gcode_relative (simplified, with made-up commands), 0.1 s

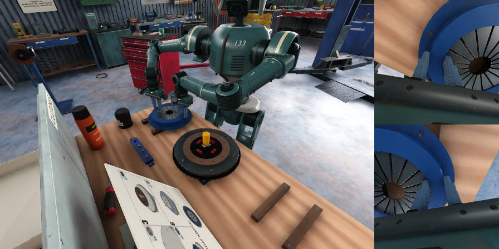R 319 -327 64, 0 0 -100, 15 -99 0, 29. L 288 -147 64, 2 -1 -100, 17 -99 1, 29. Base. Camera 843 418 593, -57 -55 -60, -66 75 -5

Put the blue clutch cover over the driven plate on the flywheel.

T1 G91 G1 X0.0 Y0.0 Z6.0 A0.0 B0.0 C0.0 S0.0
T2 G91 G1 X0.0 Y-0.1 Z7.0 A0.0 B0.0 C0.0 S0.3
